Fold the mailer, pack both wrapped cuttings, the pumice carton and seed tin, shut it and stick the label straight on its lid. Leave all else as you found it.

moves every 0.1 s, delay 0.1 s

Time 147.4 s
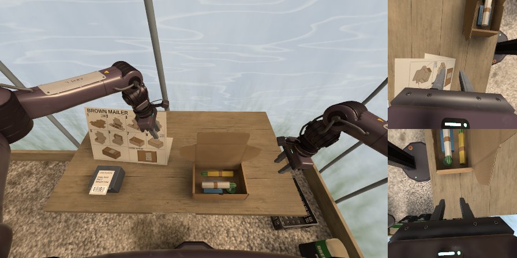C550 R585646327482598500500500600033e627566261 L460638363517598500501500400033e408551303 E500549

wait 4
R498499498 L498500498
hold
hold
L498499499
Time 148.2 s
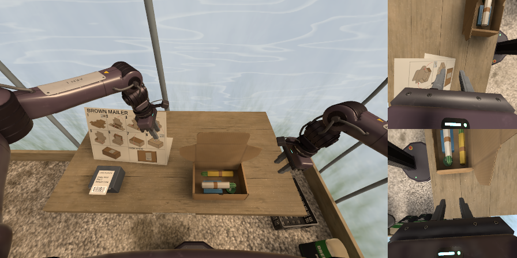C550 R585646327482598500500500600033e627566261 L460638363517598500501500400033e407551303 E500549

hold
hold
B497493500
B492480500
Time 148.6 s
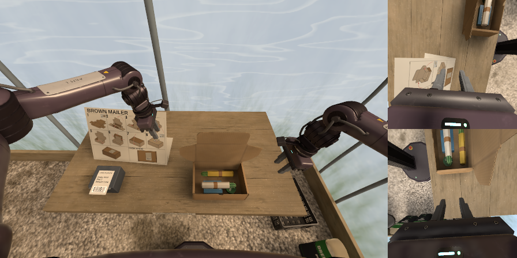C550 R585646327483598500500500600033e628566260 L460638363518598500501500400033e408551302 E500549

B486466499
R506500496 B482458499
R507500496500500501500 B481454499
B482456499
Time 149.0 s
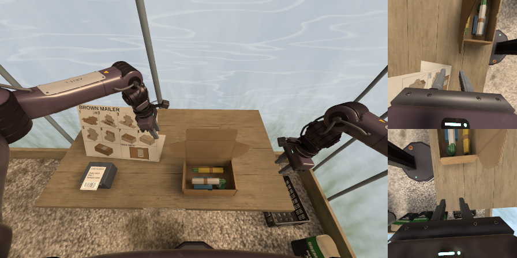C550 R585646327482598500500500600033e627566260 L460638363517598500501500400033e407551303 E500549

B485463499
R494499502 B490475499
B496490500
hold
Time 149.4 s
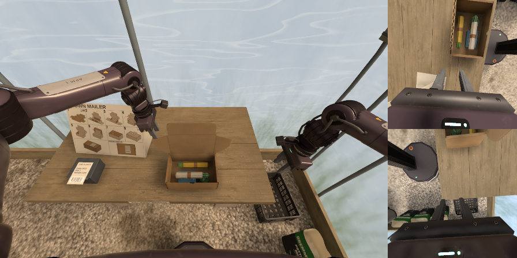C549 R583646328482598500499500600033e623566263 L457638364517599500501500400033e404551304 E500549

hold
hold
hold
hold
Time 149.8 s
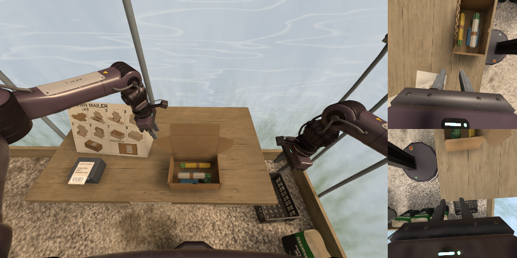C550 R585646327483598500500500600033e628566261 L460638363518598500501500400033e409551302 E500549

hold
hold
hold
hold
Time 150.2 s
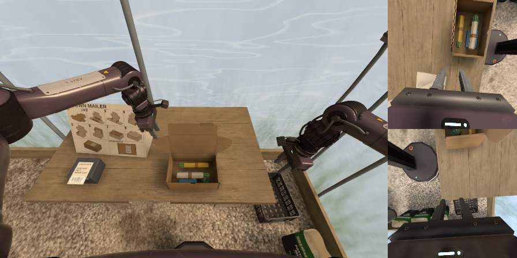C549 R584646327482598500499500600033e626566261 L459638363517599500501500400033e407551303 E500549

R479496515e490503525
R461493531499500500500e480500546
R454491539e473495554
R453491540e468486555 L499500500
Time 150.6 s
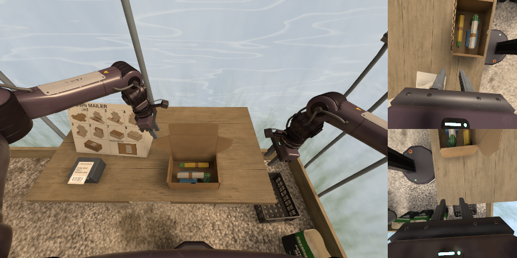C549 R571644339482598499499501600033e619565277 L459638364517599500501500400033e407551303 E500549

R454491538e465480551
R455490536500499500500e460475548
R455490535499499500500e452475546
R457490535e449476541
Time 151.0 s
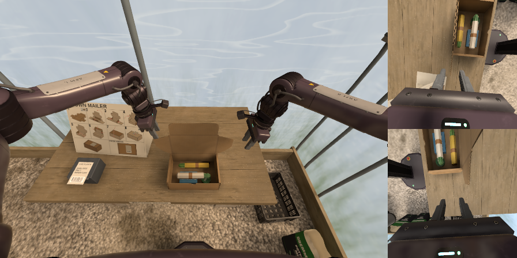C550 R551640356482598497499503600033e603555297 L460638363517598500501500400033e407551302 E500549

R467494527e457485527
R479496517500500499500
R490497507
hold
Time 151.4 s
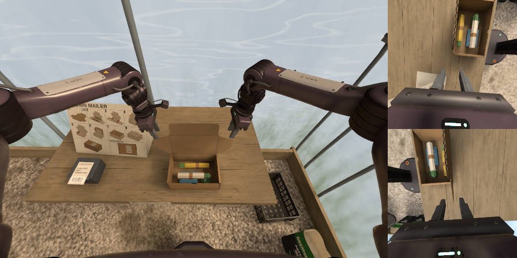C550 R541638365483599497499503600033e590551305 L460638363517598500501500400033e408551302 E500549

hold
hold
hold
hold
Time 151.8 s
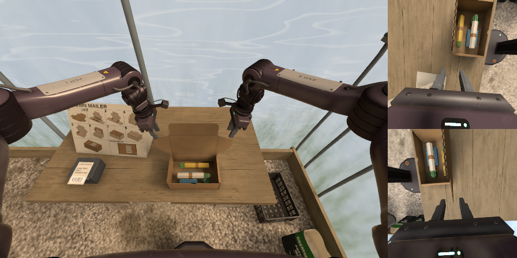C550 R541638365483599497499503600033e590551305 L460638363517598500501500400033e407551302 E500549

R500500499
R501500498
hold
R501499498
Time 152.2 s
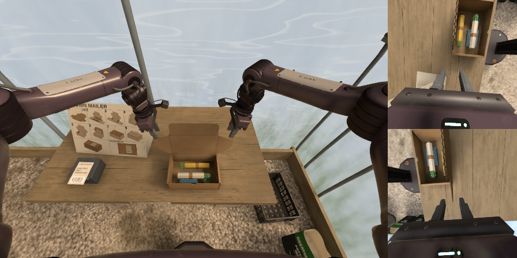C550 R541639365483599497499503600033e590551305 L460638363517598500501500400033e408551302 E500549

hold
hold
R496521497 L503522500499501500500
R493540495501501500500 L506541501497502500500
R495534496 L505534501
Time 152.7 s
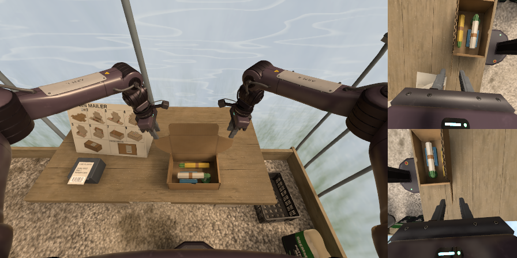C550 R540648364483599497499503600033e589556306 L461648364517598498499498400033e412556305 E500549

R498516498500501500467 L503516500500500500467
R499505497 L501505497
hold
hold
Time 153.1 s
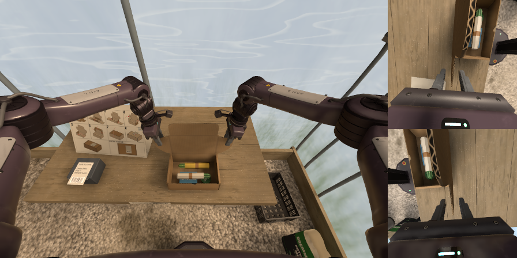C550 R539652363483599497500503600031e588558305 L462652363517598497499498400028e413558304 E500549

L500499499
hold
R500500498500502500500 L501500498500498500500
R500500493501513500500 L501500492501487500500
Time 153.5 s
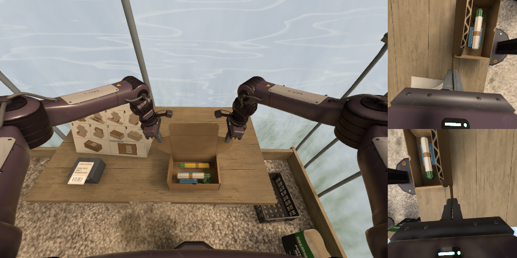C550 R539652364483599498501503600002e588558305 L462652364517598498500498400002e413558305 E500549

R499500487503525500500 L502500486502475500500
R497500484504530501500 L503500483503469500500
R496500484503531501500e515507490 L504501484503468499500
R495500485503532502500e510507493 L506501486502469499500
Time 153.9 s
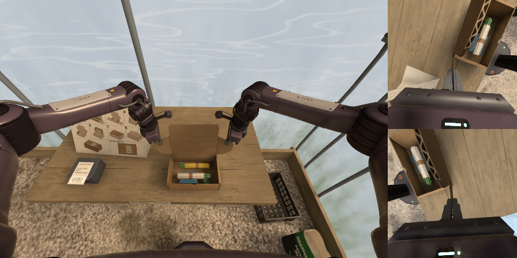C550 R538652358485598510542498591002e598561300 L462652358516598510542502409002e403562299 E500549

R493501486503532502500e507507494 L507501487502469499500e494506495
R492501488503531502500 L507501487502469498500e497506497
R491501489502531502500 L508501488502469498500e501508499
R490501490503531503500 L509501489502469498500e504509501
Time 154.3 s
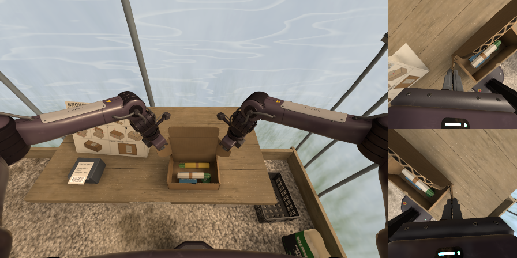C550 R535652353489598519576495565002e600564298 L465652354512597520575504434002e400564297 E500549

R490501490503531503500 L510502490502469497500e507509503
R490501491503530503500 L511501491502469497500
R489501493503530503500 L511501492502469497500
R488501495503531504500 L511501494503469496500
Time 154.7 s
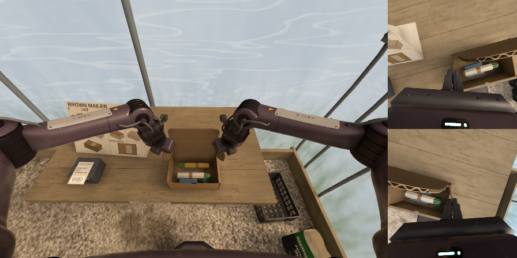C550 R531653350497596527597497523002e597568299 L470653350504596528597503477002e404569298 E500549

R489502495504529504500 L510502494504472496500
R494506490510517503500 L506506490510483497500
R498510484517505501500e511509491 L502510484517494498500e489509490
R500513481520499500500e514508488 L500513481519501500500e485508487
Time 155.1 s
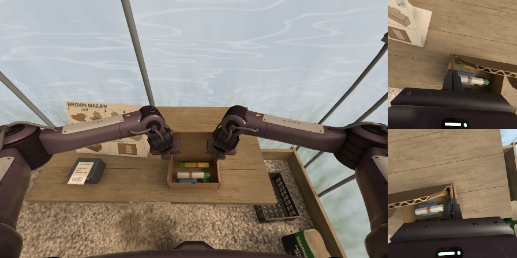C550 R527656346502590544599502490002e596573298 L473656346498590544599497510002e404573296 E500549

R501514482519498499500e513507488 L500514482519503501500e486506489
R500514483519497499500e509500494 L500514484519503501500e492495496
R499515486517497499500e498488506 L501514486517502501500e504485510
R500514489515497499500e481480519 L501514489515502501500e520479521
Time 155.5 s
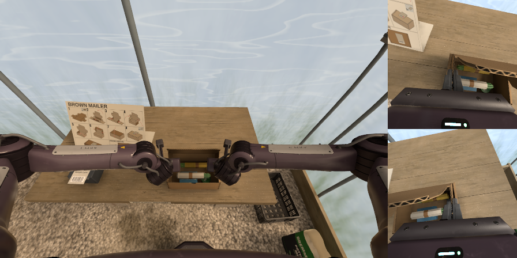C549 R528661340502575566600503494002e600572297 L473661340499575566600497506002e401571296 E500549

R501514490515497498500e464480527 L500514491515503501520e535482527
R501509493511498498500e468488521 L499509493511503502500
R501503497 L499503497
hold
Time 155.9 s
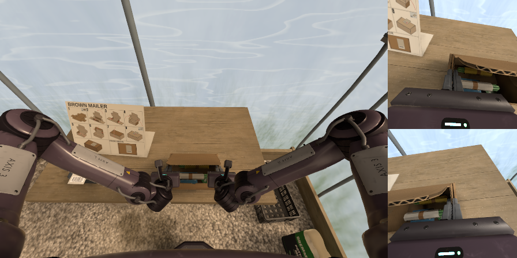C550 R528666337501561579600502497002e588566305 L473666337500561579600498502002e414566304 E500549

L499499498
hold
hold
hold
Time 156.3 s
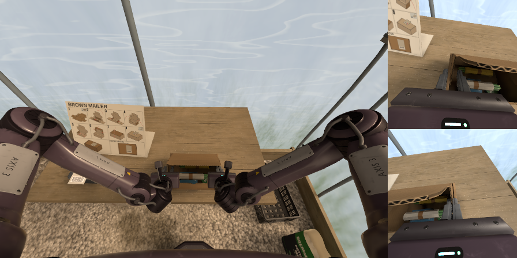C549 R528666337501562579600502497002e588567305 L472666337500562579600498502022e413566304 E500549

hold
hold
L502499499
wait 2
L500494492
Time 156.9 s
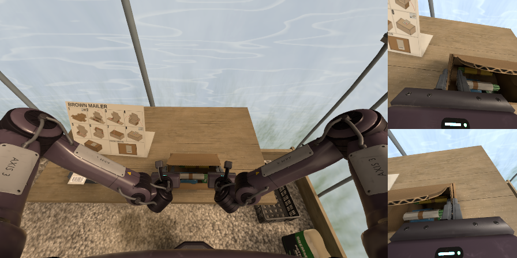C549 R528666337501562579600502497002e588567305 L473666337500562579600498502022e413566304 E500549

L500488484
L498484479
L497484480499502500500
L496489485490512502500
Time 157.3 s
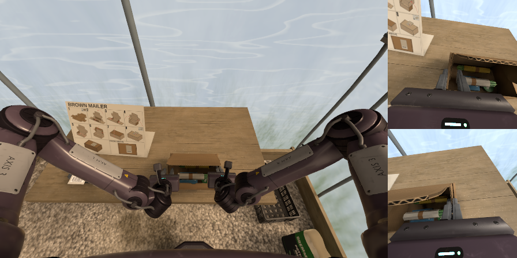C549 R528666337501562579600502497002e588567305 L472660329501562578600498501022e411562305 E500549

L495493490481522503500e447480468
L494494491478527506500e441490458
L493494490479530509500e455498461
L493494493484531510500e474499472
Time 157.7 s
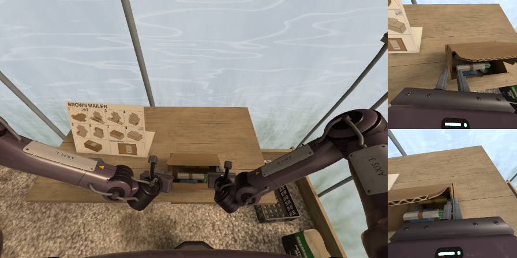C549 R528666337501562579600502497002e589566305 L471657326518581556595501468022e390556289 E500549

L496494498489533510514e489495487
L497495504497535508500e489500487
L497496508504534503500e488502483
L497497507508529499500
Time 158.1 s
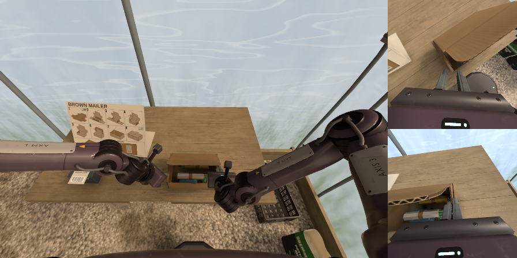C549 R528666337501562579600502497002e588567305 L468655326530589534566506425025e384556281 E500549

L499496505510523495500
L500496505511520494500e486506479
L500496504511519493500e489509480
L500495504512520490500
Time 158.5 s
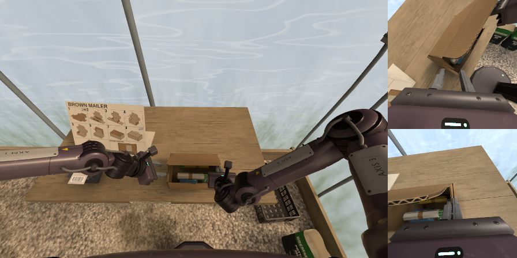C549 R528666337501562579600502497002e589567305 L468654329550580533534517407036e378557272 E500549

L500494504514520487500
L500495504514520486500
L501494503514520486500
L502493503515520483500
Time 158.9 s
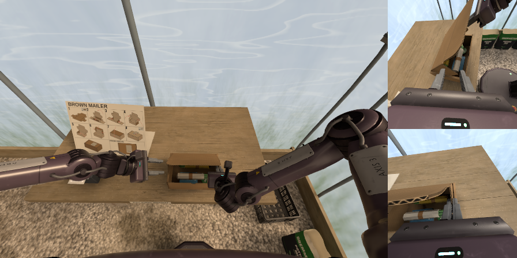C549 R528666337501562579600502497002e589567305 L468651332574560528509533406036e377560268 E500549

L502492502514519480500
L501491501514519478500
L500491501514518478500
L501492499512517477500
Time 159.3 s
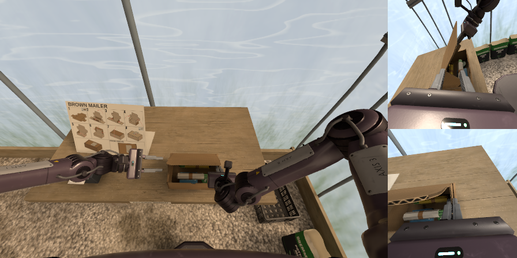C549 R528666337501562579600502497002e589567305 L468649333593532516497550413036e380568273 E500549

L502491497511517475500
L501491496510516475500
L500492496509514477500
L499496496505508486500
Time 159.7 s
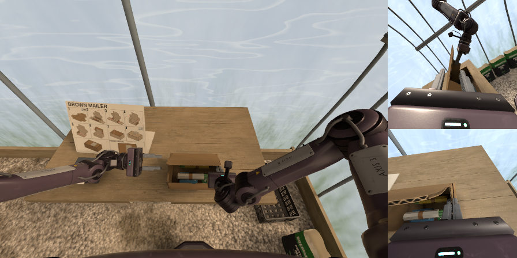C550 R528666337501562579600502497002e589566305 L467645332600495493498565424036e392588276 E500549

L500499496501503495500
hold
hold
hold
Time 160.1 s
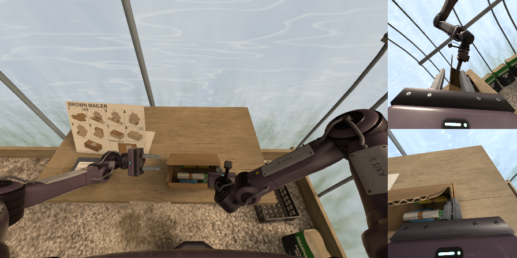C549 R528666337501562579600502497002e589567305 L467645332598487488500567426036e393592276 E500549

hold
L502498500
hold
L502499499
hold
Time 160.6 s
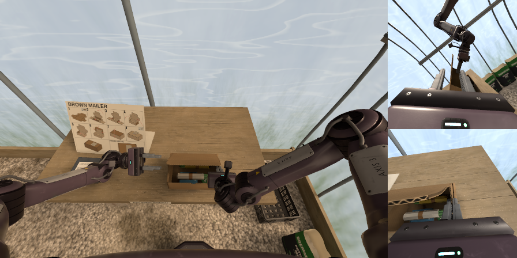C549 R528666337501562579600502497002e589567305 L467645332598487488500567426036e393591276 E500549

hold
hold
L519497497503500500500
L535496495506501500500
L531496495
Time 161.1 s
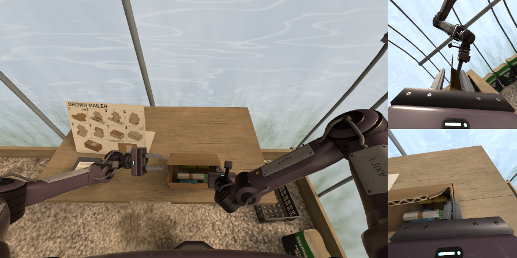C549 R528666337501562579600502497002e589567305 L476644331598487486499571429036e395591278 E500549

R501500499500500500520 L517497497501500500464
hold
hold
hold
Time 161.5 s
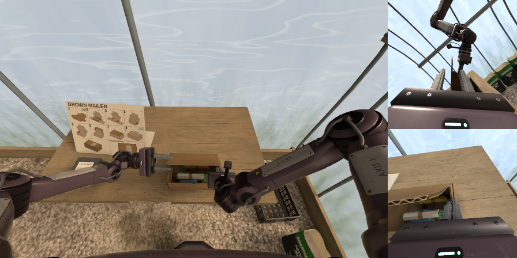C549 R528666337501562579600501497003e589567305 L479643331598487487500571429013e395590279 E500549

R501500499500500501500 L501499499
hold
R500498498
R500493491
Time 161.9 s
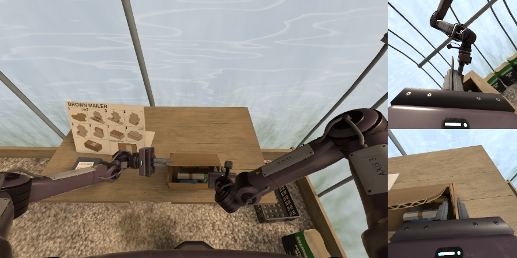C549 R528666336501562579600502497022e589566305 L479643331598487487499571429002e395590279 E500549

R501488484
R503484480
R505483478 L501500498502500500500
R512486481 L501502497506500500500
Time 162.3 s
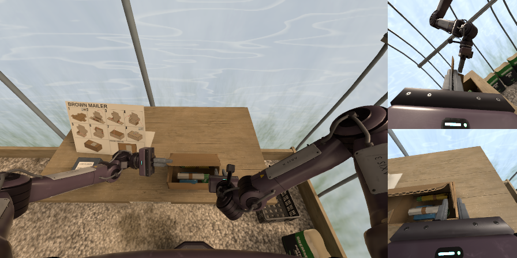C549 R530659327501562579600502497022e591563305 L479643330598488486499572431002e395590280 E500549

R518489485e493477506 L501503495511500500500
R521491487e486477509 L501505494513500500500
R517492492498499499500e490483505 L501504495511500500500
R511495496495498497500e501488500 L501502497508500500500
